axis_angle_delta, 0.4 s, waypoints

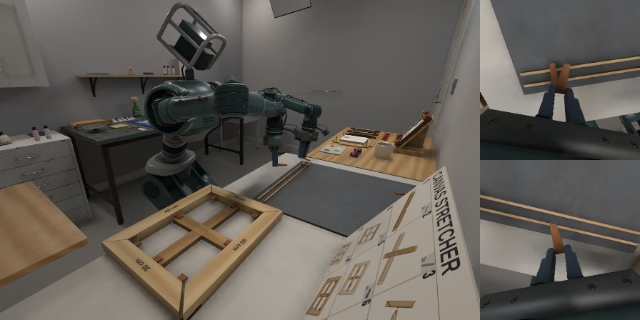R 419 -76 91, 6 3 -100, 7 -100 -3, 18. L 528 120 65, -12 -7 -99, -65 -75 14, 18. Base. Camera 492 -936 422, -23 91 -35, 97 25 0

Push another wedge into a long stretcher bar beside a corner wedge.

right position: 0.0 0.0 0.0; rotation: -0.52 -0.05 -0.85 0.1; gripper: 0.0
left position: 0.0 0.0 0.0; rotation: 0.47 -0.52 0.71 0.1; gripper: 0.0
base: 0.2 -0.3 -2.1
